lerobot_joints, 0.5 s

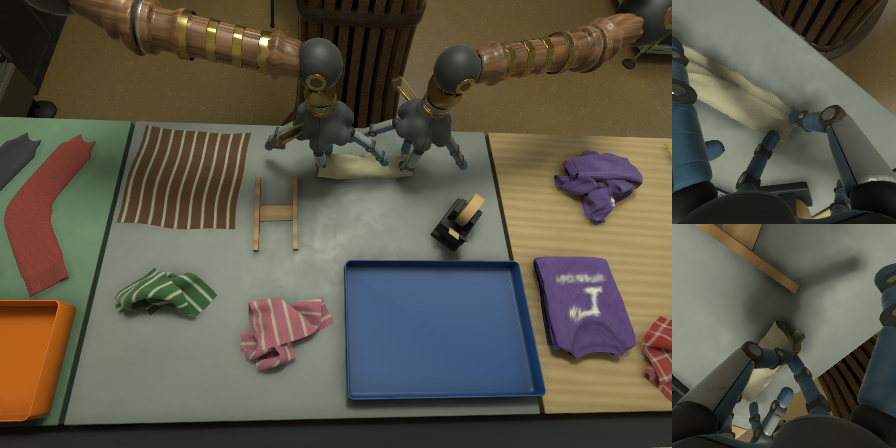R joints 52 61 -124 125 48 -78 -85, 415 -95 57, 0 9 -100, -98 18 1, 0, tips 0 3 170, 139 0 161, -1 20 179, -140 0 160. L joints 64 50 -125 126 39 -86 64, 394 105 40, 0 -9 -100, -98 17 -2, 26, tips 0 23 178, 146 0 157, 0 -23 179, -146 0 157. Torso joints 478. Base. Camera 890 -125 800, -37 7 -93, 1 100 7
{"right_j1.pos": 52.0, "right_j2.pos": 61.4, "right_j3.pos": -123.9, "right_j4.pos": 124.8, "right_j5.pos": 47.5, "right_j6.pos": -77.5, "right_j7.pos": -85.3, "right_grip.pos": 0, "right_thumb_x.pos": 0.0, "right_thumb_y.pos": 3.2, "right_thumb_z.pos": 169.5, "right_index_x.pos": 139.1, "right_index_y.pos": 0.0, "right_index_z.pos": 161.0, "right_middle_x.pos": -1.0, "right_middle_y.pos": 19.8, "right_middle_z.pos": 178.6, "right_ring_x.pos": -140.2, "right_ring_y.pos": 0.1, "right_ring_z.pos": 160.4, "left_j1.pos": 64.4, "left_j2.pos": 49.7, "left_j3.pos": -125.4, "left_j4.pos": 125.7, "left_j5.pos": 39.4, "left_j6.pos": -86.2, "left_j7.pos": 64.1, "left_grip.pos": 13, "left_thumb_x.pos": 0.0, "left_thumb_y.pos": 23.1, "left_thumb_z.pos": 178.5, "left_index_x.pos": 146.3, "left_index_y.pos": 0.0, "left_index_z.pos": 157.3, "left_middle_x.pos": 0.3, "left_middle_y.pos": -22.6, "left_middle_z.pos": 178.9, "left_ring_x.pos": -146.3, "left_ring_y.pos": -0.1, "left_ring_z.pos": 157.3, "t1.pos": 478.0, "forward.pos": 0.0, "left.pos": 0.0, "turn_left.pos": 0.0}

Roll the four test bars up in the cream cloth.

{"right_j1.pos": 52.0, "right_j2.pos": 61.5, "right_j3.pos": -123.9, "right_j4.pos": 124.8, "right_j5.pos": 47.5, "right_j6.pos": -77.5, "right_j7.pos": -85.3, "right_grip.pos": 0, "right_thumb_x.pos": 0.0, "right_thumb_y.pos": 10.6, "right_thumb_z.pos": 163.7, "right_index_x.pos": 139.8, "right_index_y.pos": 0.0, "right_index_z.pos": 160.4, "right_middle_x.pos": -0.5, "right_middle_y.pos": 7.3, "right_middle_z.pos": 171.9, "right_ring_x.pos": -140.3, "right_ring_y.pos": -0.6, "right_ring_z.pos": 160.5, "left_j1.pos": 64.5, "left_j2.pos": 49.2, "left_j3.pos": -126.9, "left_j4.pos": 123.7, "left_j5.pos": 37.5, "left_j6.pos": -84.2, "left_j7.pos": 63.7, "left_grip.pos": 13, "left_thumb_x.pos": 0.0, "left_thumb_y.pos": 23.1, "left_thumb_z.pos": 178.5, "left_index_x.pos": 145.5, "left_index_y.pos": 0.0, "left_index_z.pos": 157.9, "left_middle_x.pos": 0.3, "left_middle_y.pos": -23.2, "left_middle_z.pos": 178.2, "left_ring_x.pos": -145.5, "left_ring_y.pos": -0.1, "left_ring_z.pos": 157.9, "t1.pos": 478.0, "forward.pos": 0.1, "left.pos": 0.0, "turn_left.pos": 0.0}
